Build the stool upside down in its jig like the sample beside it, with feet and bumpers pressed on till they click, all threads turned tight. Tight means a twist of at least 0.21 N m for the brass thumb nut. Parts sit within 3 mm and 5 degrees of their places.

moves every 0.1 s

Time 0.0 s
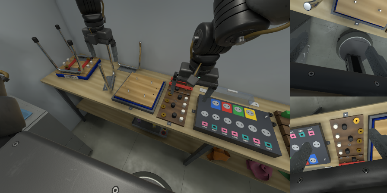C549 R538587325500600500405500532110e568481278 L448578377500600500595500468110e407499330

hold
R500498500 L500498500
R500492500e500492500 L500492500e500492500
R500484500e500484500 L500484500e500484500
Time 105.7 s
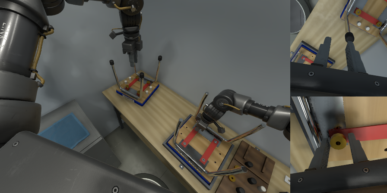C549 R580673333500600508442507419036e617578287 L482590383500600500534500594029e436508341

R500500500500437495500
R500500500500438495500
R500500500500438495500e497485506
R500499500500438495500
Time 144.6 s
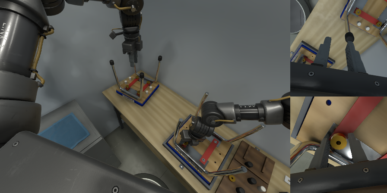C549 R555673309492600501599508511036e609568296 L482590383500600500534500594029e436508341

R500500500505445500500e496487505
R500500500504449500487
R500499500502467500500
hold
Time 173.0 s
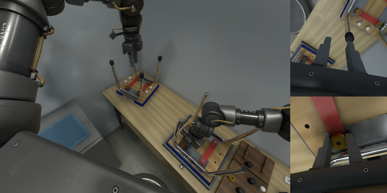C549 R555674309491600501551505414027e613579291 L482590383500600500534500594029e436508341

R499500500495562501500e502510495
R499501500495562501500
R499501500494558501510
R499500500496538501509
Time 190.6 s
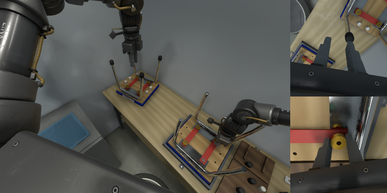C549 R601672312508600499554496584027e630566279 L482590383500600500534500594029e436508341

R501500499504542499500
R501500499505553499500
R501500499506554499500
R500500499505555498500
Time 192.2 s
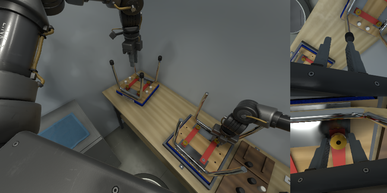C549 R601673311509600499586492449036e632574274 L482590383500600500534500594029e436508341

R499500500495446501500e498489506
R500499500495446501500
R500499501496445501500
R500500500496446501500
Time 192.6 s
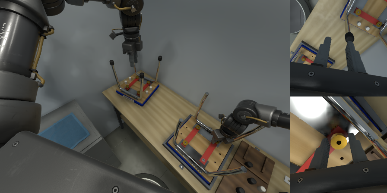C549 R601673312508600499596492525036e631571276 L482590383500600500534500594029e436508341

R500500500495446500500
R500500499495446500500e496488508
R500500500495446501500
R500500500496446501500
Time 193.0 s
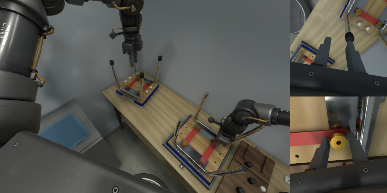C549 R601673312509600499551497586036e630566279 L482590383500600500534500594029e436508341

R500500500496449501487
R500499500497468500500
R500499500499488500500
hold
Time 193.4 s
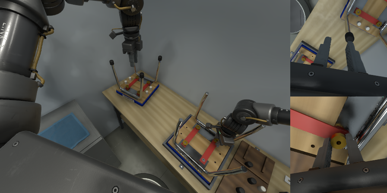C549 R601672312509600499514500599027e629564280 L482590383500600500534500594029e436508341

R500500500500500500500
hold
R500500500500504500494
R500500500502522500500
R500500500504541500500
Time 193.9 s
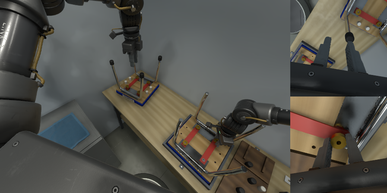C549 R601672312508600498526499596027e629565280 L482590383500600500534500594029e436508341

R500500500505552499500
R500500500506554499500
R500500500506554499500e503509494
R500500500506554498500
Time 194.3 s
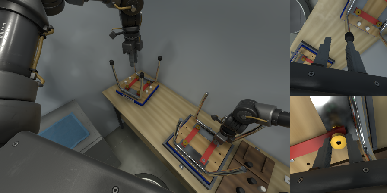C549 R601673311507600498586495551027e631569277 L482590383500600500534500594029e436508341

R500500500505554498500
R500500500505554498500
R500500500505555498500
R500501500505554498500e501506497
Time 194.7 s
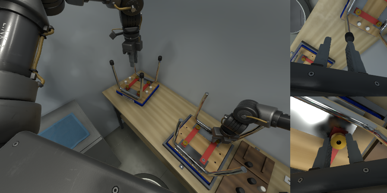C549 R601673312508600499597492476027e632573275 L482590383500600500534500594029e436508341

R500501500505554498500
R500501500504550498510
R500501499502532499509
hold
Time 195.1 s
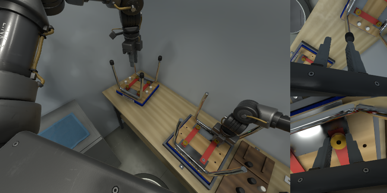C549 R601673312508600499561494421028e632576274 L482590383500600500534500594029e436508342

hold
hold
R500499500
hold
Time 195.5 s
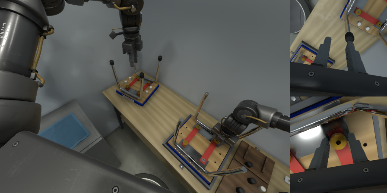C549 R601673311509600499560494420036e632576274 L482590383500600500534500594029e436508342

hold
hold
R500500500498479500500
R500500500497457501500
R499500500496446501500
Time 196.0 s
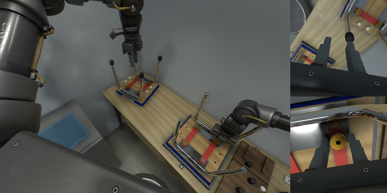C549 R601673311509600499575493434036e632575274 L482590383500600500534500594029e436508342

R500500500495446501500e498489506
R500499500495445500500
R500499501496446501500
R499500500496446501500
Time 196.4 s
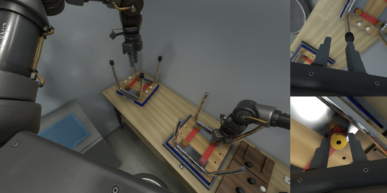C549 R601673311509600499598492516036e631571276 L482590383500600500534500594029e436508342

R500500500495447501500
R500500499495446500500
R500500500496445500500e497487507
R500500500496445501500
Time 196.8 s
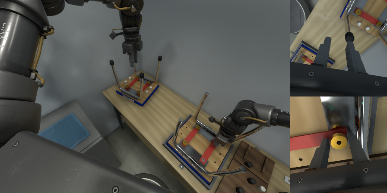C549 R601673311509600499559495581036e630567279 L482590383500600500534500594029e436508342

R500499500495450501487
R500499500497468501500
R500500500499487500500
hold
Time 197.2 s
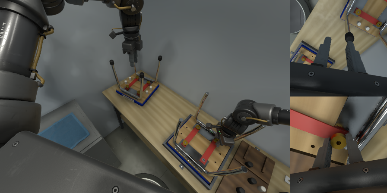C549 R601673312508600499514500599027e629564280 L482590383500600500534500594029e436508341

R500500500500504500500
R500500500502522500494
R500500500504542499500
R500500500505552499500
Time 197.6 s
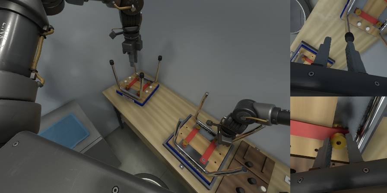C549 R601673311508600498542498591027e629565279 L482590383500600500534500594029e436508341

R500500500506554499500
R500500500506554499500
R500500500506555498500
R500500500505555498500e501506497
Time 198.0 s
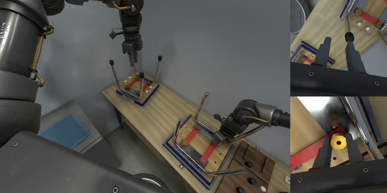C549 R600673312508600498594493534027e631570277 L482590383500600500534500594029e436508341

R500500499505554498500
R500500499505554498500
R500500499505554498500
R500500499504554499500
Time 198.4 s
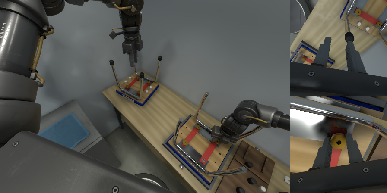C549 R601673311508600499590492457027e632573274 L482590383500600500534500594029e436508341

R500501499504551499510
R500501499502532499508
R500500500501512499500
hold
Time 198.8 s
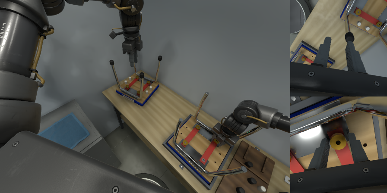C549 R601673312508600499560494420035e632576273 L482590383500600500534500594029e436508342

R500500500500497500500
R500500500498478500500
R500500500496458500500e499491505
R499500500495448501500
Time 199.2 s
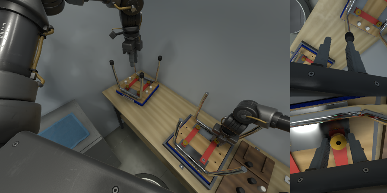C549 R601673312509600499581492441035e632575274 L482590383500600500534500594029e436508341

R499499500495446501500
R500499500496446501500
R500500500496446501500
R501500499495446500500e497490506
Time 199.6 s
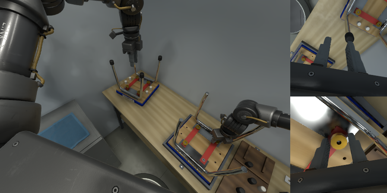C549 R601673311508600499599492515035e631571276 L482590383500600500534500594029e436508341

R500500500495446500500
R500500500495446501500
R500500500495446501500
R500499500496446501500e497489506
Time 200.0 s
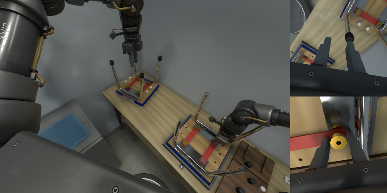C549 R601673311509600499559496581035e630568278 L482590383500600500534500594029e436508341

R500499500496449501488
R500500500497468501500
R499500500499487500500
hold
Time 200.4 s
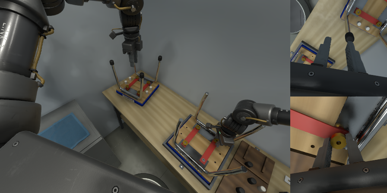C549 R601673312509600499514500599027e629564280 L482590383500600500534500594029e436508342

R500500500500504500500
R500500500502522500494
R500500500504542499500
R500500500505552499500
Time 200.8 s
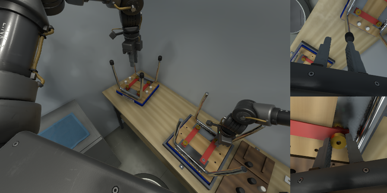C549 R601673311509600498543498590027e629566279 L482590383500600500534500594029e436508341

R500500500506554499500e504507494
R500500500506554499500
R500500500506554498500
R500500500506554498500
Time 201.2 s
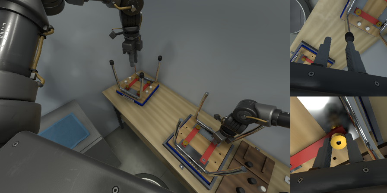C549 R601673311508600498594494534027e631570277 L482590383500600500534500594029e436508341

R500500500505554498500
R500500500505555498500
R500500500505555498500
R500500500505554498500e500507497
